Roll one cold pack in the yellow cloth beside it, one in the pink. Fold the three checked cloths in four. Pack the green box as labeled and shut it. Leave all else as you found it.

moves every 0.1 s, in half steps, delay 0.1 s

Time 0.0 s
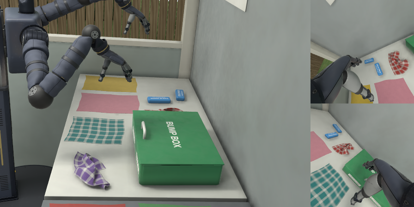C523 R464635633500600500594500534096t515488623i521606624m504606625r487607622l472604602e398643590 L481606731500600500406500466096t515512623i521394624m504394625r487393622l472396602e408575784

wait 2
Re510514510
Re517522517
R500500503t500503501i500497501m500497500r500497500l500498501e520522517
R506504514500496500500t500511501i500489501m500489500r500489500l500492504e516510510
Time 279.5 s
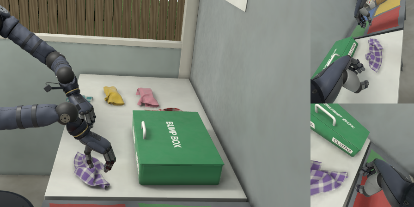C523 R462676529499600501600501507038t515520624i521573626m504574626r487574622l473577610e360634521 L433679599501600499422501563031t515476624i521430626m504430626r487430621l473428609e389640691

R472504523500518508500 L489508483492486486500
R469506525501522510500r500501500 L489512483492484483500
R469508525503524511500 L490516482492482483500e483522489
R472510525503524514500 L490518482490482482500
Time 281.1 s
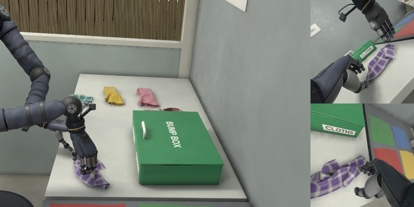C523 R445687547471594519579534450052t515513624i521580626m504581626r487581621l473582609e361642528 L431695587554584489418555517031t515476624i521430626m504430626r487430621l473428609e373655677

R499512507503508506500 L501514499497494489500
R500506503 L500506500
hold
hold
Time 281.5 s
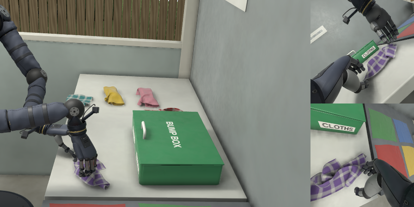C523 R445690548469593521576538446052t515513624i521580626m504581626r487581621l473582609e363643530 L432697587560580490421560513031t515476624i521430626m504430626r487430621l473428609e370656673

L500500500
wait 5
R501502501 L501500501
R500506503 L503502500500498500500
R500512503 L503504500
R501516501 L503504500
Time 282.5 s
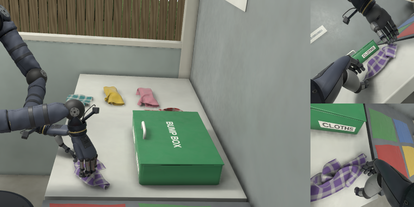C523 R445690548469593521576538447052t515513624i521580626m504581626r487581621l473582609e363643530 L432697587559580491421560513031t515476624i521430626m504430626r487430621l473428609e370656673

R500518500 L506504500
R499516501 L506502500
R499514501 L506502500
R501512501 L506502500
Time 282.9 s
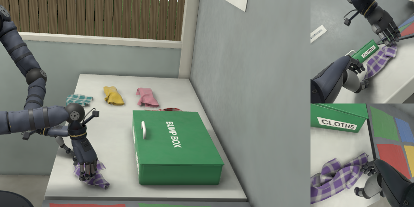C523 R445694548469593521576538447052t515513624i521580626m504581626r487581621l473582609e363644531 L433698587559580491421560512031t515476624i521430626m504430626r487430621l473428609e370656672

R500512500 L507500499
R500510500 L507500499
R500508500 L508500500
R500508500 L508500500
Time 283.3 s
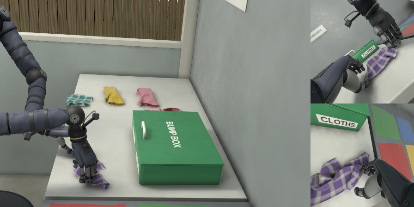C523 R445696548469593521576538447052t515513624i521580626m504581626r487581621l473582609e362645532 L434698586559580491421560512031t515476624i521430626m504430626r487430621l473428609e370655672

R500508500 L508500500
R500508500e499498496 L510500499
R500506500 L510500499
R500504500 L510500499
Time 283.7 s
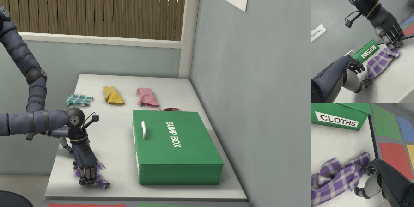C523 R445698548469593521576537447052t515513624i521580626m504581626r487581621l473582609e362645532 L437698586559580491421560512031t515476624i521430626m504430626r487430621l473428609e371655671

L510500499e510490496
R499504501 L508500500t500501501e514486497
L508500500
hold
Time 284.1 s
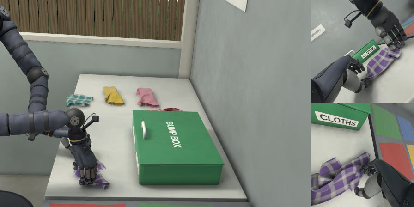C523 R445698548469593521576537447052t515513624i521580626m504581626r487581621l473582609e362645531 L438698586560580491421560512031t515476624i521430626m504430626r487430621l473428609e373653670

Ri500501499
Lt500501500
R500502500
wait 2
Ri500501501 Lt500495500i500505500m500505500r500504500l500504500
L499502501t500494500i500506500r500505500l500505500
L497504500t500494500i500506500m500506500r500505500l500505500
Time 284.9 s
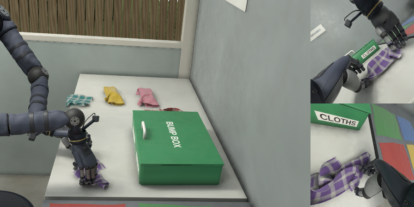C523 R445699548469593521576537447052t515513624i521580625m504580625r487581621l473582609e362645532 L439698586559580491421560512029t515476625i521431626m504431626r487430621l473428609e373653670

L497504500t500494500i500507500m500506500r500505500l500505500
L497502500t500495500i500506500m500506500r500505500l500505500
L496502501t500495500i500507500m500506500r500505500l500505500
Lt500494500i500507500m500506500r500505500l500505500
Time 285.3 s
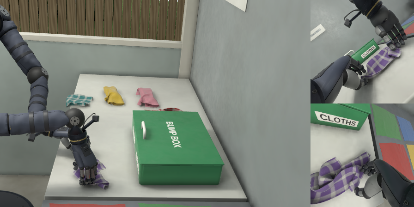C523 R445699548469593521576537447052t515513624i521580625m504580626r487581621l473582609e362645532 L438699586559580491421560512014t515468625i521440626m504439626r487437622l473435609e372653670

L497502500t500494500i500507500m500506500r500505500l500505500
Ri500502500 L497502500t500494499i500507499m500506499r500505500l500505500
L497502500t500494499i500507498m500506499r500505500l500505500
L497502500t500493500i500506499m500506500r500505500l500505500
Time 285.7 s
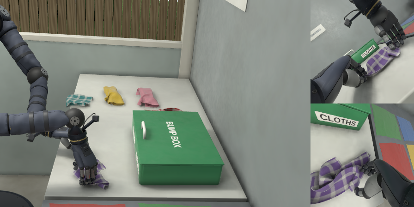C523 R445699548469593521576537447052t515513624i521580625m504580626r487581621l473582609e362645532 L437699586559580491421560512000t515462625i521447626m504446626r487443622l473441609e372653670

L496502501m500505500r500505500l500505500
L496504501t500496499i499503499m500501500r500507500l500507500
Lt501486495i499509497m501504498
L499502499t502478491i498513495m501506497
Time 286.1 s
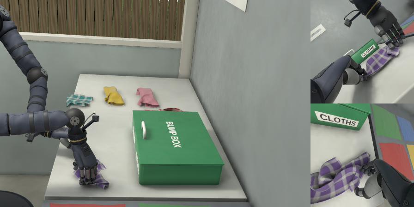C523 R445699548469593521576537447052t515513624i521580625m504580626r487581621l473582609e362645532 L437700587560580491421560512000t514461626i522448626m504450626r487449622l472448609e372654671

Lt503473489i498515494m501507496
Ri500502500
hold
hold
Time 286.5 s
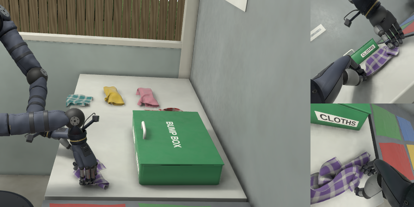C523 R445699548469593521576537447052t515513624i521580625m504580626r487581621l473582609e362645532 L436700586560580491421560512000t513460625i518449626m504451625r487453622l473451609e372654670

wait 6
Ri500503500m500500499
hold
hold
Ri501503501
Rm500500501
hold
hold
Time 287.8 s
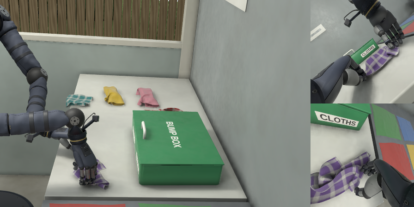C523 R445698548469593521576537447052t515513624i521580626m504581625r487581621l473582609e362645531 L436700586560580491421560512000t512460625i517449626m504452625r487453622l473451609e372654670

hold
Ri500503500
hold
hold
hold
hold
hold
Ri500503499
hold
hold
hold
hold
hold
Ri500502501
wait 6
R500502500500498500500 L500498503
R500504500500496500500 L501496507
R499504499500494500500 L504494510500500503500
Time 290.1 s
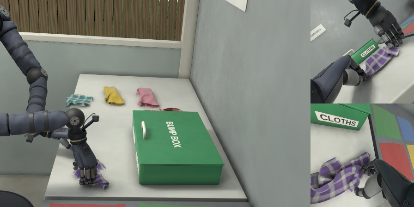C523 R445698548469593521576537447052t515513624i521580625m504580626r487581621l473582609e362645531 L436700587560580491421560512000t512460625i517449626m504452625r487453622l473451609e372654671

R499504499501492501500 L504492513
R499504499501490501500 L504490516500500503500
R499504499500488500500 L504492516
R499506499500488500500 L504492516500500503500
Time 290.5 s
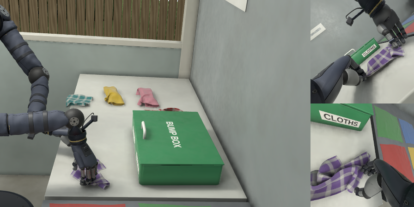C523 R445699548468593520579537451052t515513624i521580625m504580626r487581621l473582609e362644531 L437698589558581491420559512000t512460625i517449626m504452625r487453622l473451609e373654674

R500506497501488501500 L506494517501500504500
R500504497501486501500 L506494517
R500504497499482501500 L503496517501498501500
R499504499499482501500 L503498517500498503500
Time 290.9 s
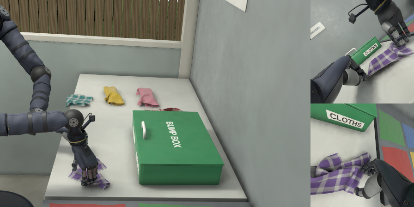C523 R445699547467593517583537459052t515513624i521580625m504580626r487581621l473582609e362644530 L438697593556582491419557513000t512460625i517449626m504452625r487453622l473451609e374654678

R497504497501482501500 L503496517500498503500
R499504496501482501500 L504496518
R499504496501482501500 L504496518500498503500
R499504496500482500500 L504498516
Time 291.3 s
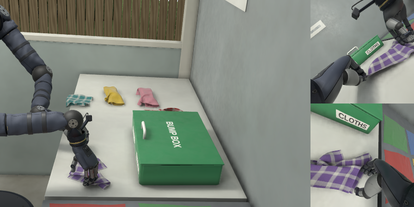C523 R445699546465593512588537470052t515513624i521580625m504580626r487581621l473582609e362643529 L438696596556583492418556512000t512460625i517449626m504451625r487453622l473451609e375654682

R499504496500484500500i501504500 L504500516501498501500e507496510
R499504499500488503500 L501500513501498501500
R499504499500492503500 L503498508
R500504500 L501500504
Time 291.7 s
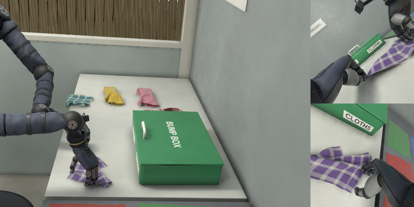C523 R445699545464593508591537480052t515513624i521580625m504580626r487581621l473582609e362642528 L439696600554584493417555511000t512460625i517449626m504451625r487453622l473451609e376654684

R500504500500498500500i500503500
hold
hold
R499504501499502499500
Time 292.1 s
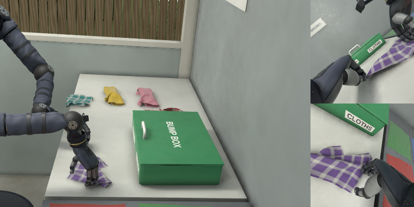C523 R445699545464593507591537482052t515513624i521580625m504580626r487581621l473582609e362642528 L439696600554584493417555511000t512460625i517449626m504451625r487453622l473451609e376654685

R499506501499504496500
R497506503497506492500
R496506504496508487500 L501502499
R496508504496508484500 L501502496
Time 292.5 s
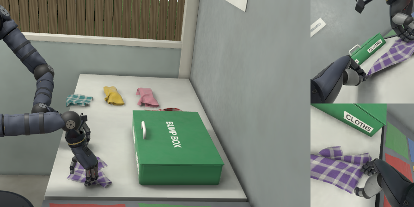C523 R444699546469595507592532478052t515513624i521580625m504580625r487581621l473582609e360643528 L439696600554584493417555511000t512460625i517449626m504451625r487453622l473451609e376654685

R494508503497510483500i500504501 L500502497
R494508503497510483500m500501500 L500502497
R494508503496510484500 L500504497
R496510501496508484500 L501504496
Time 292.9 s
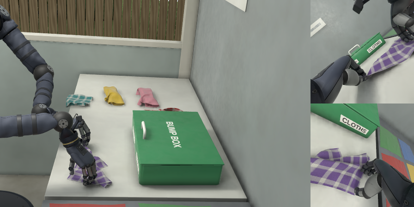C523 R444700546481598506594519471052t515513624i521581626m504580625r487581621l473582609e354645526 L439696600554584493417555511000t512460625i517449626m504451625r487453622l473451609e376654684

R496510501494506483500 L501504496
R496510501494504483500 L501504496
R496510501494502486500i500502500 L500506494
R497510500496500487500
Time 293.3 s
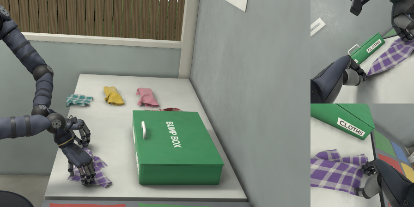C523 R444701547494600502594506467053t515513624i521582626m504581625r487581621l473582609e348647524 L439697599554584493417555511000t512460625i517449626m504451625r487453622l473451609e375654683

R497508500497500492500 L501504496
Ri500501499
Ri500500499
Rm500499500
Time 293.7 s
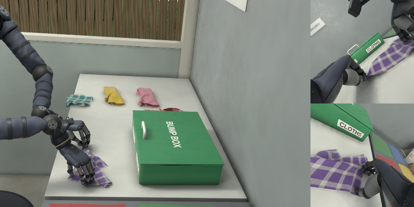C523 R444702547500600500595500467053t515513624i521582625m504581625r487581621l473582609e345648524 L439698598554584493417555511000t512460625i517449626m504451625r487453622l473451609e375654682

R500504500i500499500
Ri500498500
Rt500504500i500496500m500496500r500496500l500497500
R501504499500500500500t500505500i500495500m500495500r500495500l500496500
Ri500495500r500495500
R503504500t500505500i500496500m500496500r500495500l500496500
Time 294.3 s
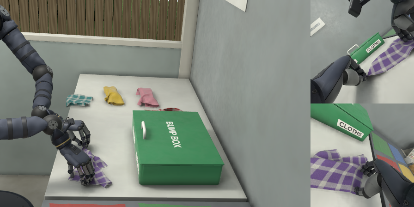C523 R444702546500600500595500467047t515515624i521578625m504577625r487577621l473579609e346648524 L439698598554584493417555511000t512460625i517449626m504451625r487453622l473451609e375654682

R504504499i500496500m500496500r500495500l500496500 L500500500
R504504499t500504500i500496500m500496500r500495500
Rt500504500i500496500m500496500r500495500l500496500
R503504500t500505500i500496501m500496501r500495500l500496500
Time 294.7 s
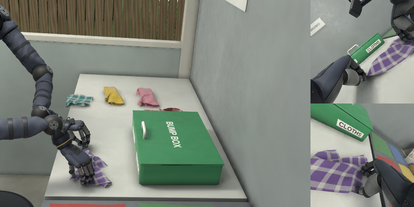C523 R444702546499600500595501467039t515518624i521573625m504572625r487571621l473575609e346648524 L439698598554584493417555511000t512460625i517449626m504451625r487453622l473451609e375654682

R504504499t500505500m500496501r500495500l500496500
R504506499t500505500i500496500m500496500r500495500l500496500
R503506500t500505500i500494500m500495500r500495500l500495500
R503506500t500505500i500494500m500495500r500495500l500495500
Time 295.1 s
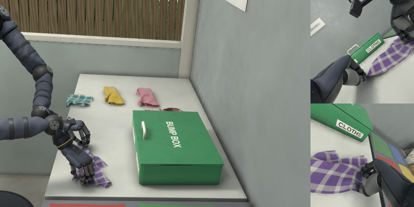C523 R445701546500600500595500467030t515523625i521568626m504567625r487565621l473570609e347648524 L439698598554584493417555511000t512460625i517449626m504451625r487453622l473451609e375654682

Rt500505500i500495500m500495500r500495500l500495500
R501506499t500505500i500494500m500495500r500495500l500495500
R503506497t500506500i500494500m500495500r500495500l500494500
R504506499t500506500i500494500m500495500r500495500l500494500
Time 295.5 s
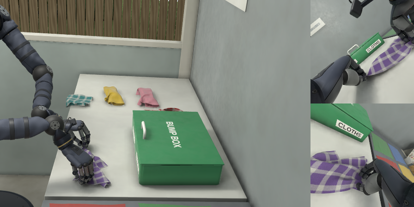C523 R446701546500600500595500467019t515528625i521562626m504561625r487559622l473564610e347648525 L439698598554584493417555511000t512460625i517449626m504451625r487453622l473451609e375654682

R503506500t500506500i500494500m500495500r500495500l500494500
R503506500t500506500i500494500m500495500r500495500l500494500
Rt500506500i500494500m500495500r500495500l500494500
R503506500t500507500i500493499m500495500r500495500l500494500
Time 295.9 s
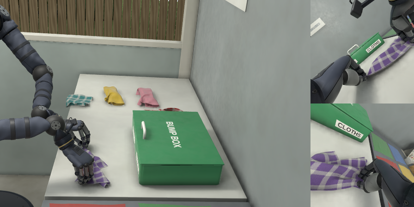C523 R447701546500600500595500467006t515534625i521555626m504555626r487553622l473556610e348648525 L439698598554584493417555511000t512460625i517449626m504451625r487453622l473451609e375654682

R503506497t500508499i500493498m500494499r500495500l500494500
R503506497t501503499i500493498m500494499
R503506497t501506498i500496498m500498499
R504508499t501511497i499494498m500498499
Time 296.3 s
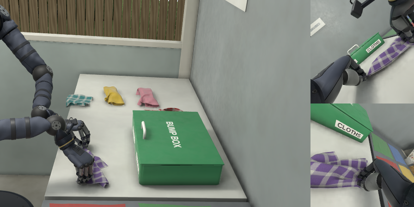C523 R447701546500600500595500467001t514535625i522552626m504551626r487548622l473550610e348648525 L439698598554584493417555511000t512460625i517449626m504451625r487453622l473451609e375654682

R504506499t502515496i499493497m500498498
R503506497i499494498
R503508497
R504508499
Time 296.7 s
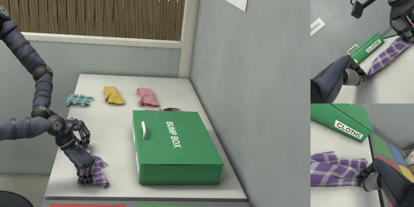C523 R448701545500600500595500467000t514535625i521550626m504551626r487547622l473549610e349648525 L439698598554584493417555511000t512460625i517449626m504451625r487453622l473451609e375654682

R504506499
R504506499
R504506496
R503506497
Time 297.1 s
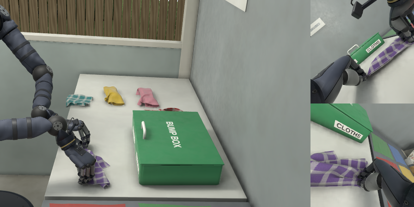C523 R448701545500600500595500467000t514536625i521551626m504552626r487547622l473549610e349648526 L439698598554584493417555511000t512460625i517449626m504451625r487453622l473451609e375654682

R503506497
hold
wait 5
R500500500t502519494i499490497m500495498 L501494501
R501492501499496499500t503526490i498487495m501494497 L503484503
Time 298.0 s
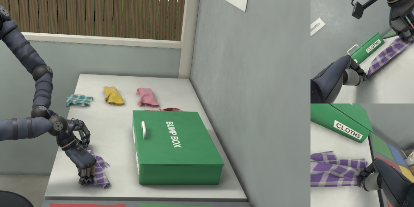C523 R449701545500600500595500467000t514536625i521551626m504552626r487547622l473549610e349648526 L439697598554584493417555511000t512460625i517449626m504451625r487453622l473451609e375654682

R501480504500494497500t503526490e501486487 L504474507500498503500
R500466508500492497500 L504466510
R500458514499490496500i500485494m500494497 L504458513500500503500
R500458517499490496500 L506454517e520484523
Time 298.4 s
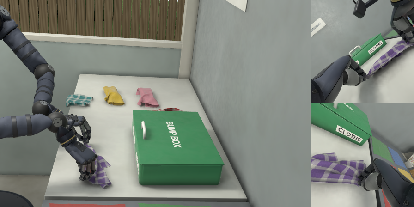C523 R449696546501600500596499472000t514537625i519552626m505551625r487547622l473549610e349646524 L440692600553584494416553510000t512460625i517449626m504451625r487453622l473451609e376653684

R503458520500490497500 L507456521501500504500
R503460523500490497500 L507456521
R501460524500490497500 L510456524501500504500
R501460524499490499500 L510456524
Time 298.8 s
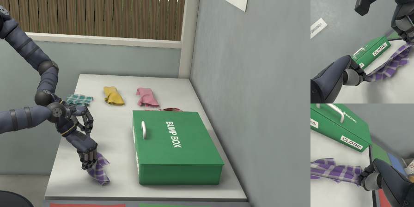C523 R449688551504600500598496479000t514537625i519552626m504551625r487547622l473549610e350643522 L441682604551586494415551511000t512460625i517449626m504451625r487453622l473451609e380650689

R503460525497490497500 L511456528500500503500
R504460530499490496500 L511454531e517480528
R507460535500492497500 L513452535500498503500e518478533
R509458542500492497500 L514450540e517478534
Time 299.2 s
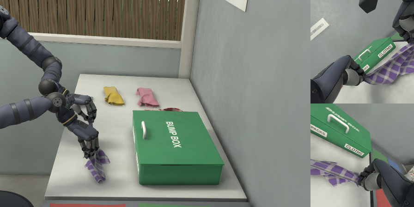C523 R450679556506600499599494486000t514537625i519552626m504551625r487547622l473549610e352642522 L443672610549587494414550511000t512460625i517449626m504451625r487453622l473451609e383647695

R510458547500492497500 L517450545500498503500
R513456549501490496500 L520448551
R514458554501490496500 L518450555501498501500
R517458557500492497500 L520450557501498501500
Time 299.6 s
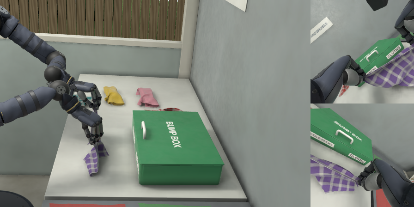C523 R453670567509600500599491493000t514538625i519552626m504551625r487547622l473549610e357642525 L447662620548588495413548509000t512460625i517449626m504451625r487453622l473451609e386643703

R518460558499492496500 L521452558500498503500e509472548
R518462561499492496500 L523454559e507468549
R518466561500490497500 L523460562500500503500
R520468559500490497500 L523462562500498503500
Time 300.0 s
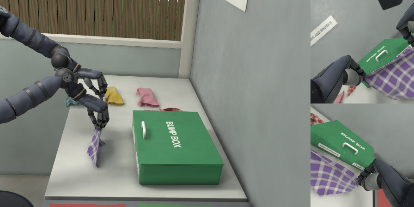C523 R457662579512599500599488499000t514538625i519552626m504551625r487547622l473549610e365642531 L451652632547588495412547509000t512460625i517449626m504451625r487453622l473451609e387637713

R518474558500492497500 L523468559
R520478557499492496500 L523472557501498501500
R521480555500492497500 L524478558501498501500
R521480555500494497500 L524480558500498503500e494476542
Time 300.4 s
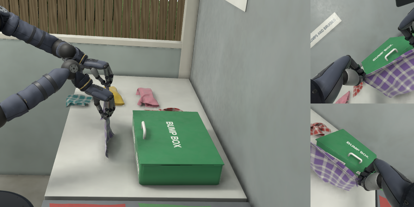C523 R461656592514599500599486506000t514538625i519552626m504551625r487547622l473549610e373641539 L456645645545589496411546508000t512460625i517449626m504451625r487453622l473451609e386633723

R521484558500494497500 L524480558500498503500e493476541
R524484558500494497500 L524480558500498503500e490478538
R524484558501494499500 L526484559501496501500e487482538
R524486558501494499500 L526486559e487482535
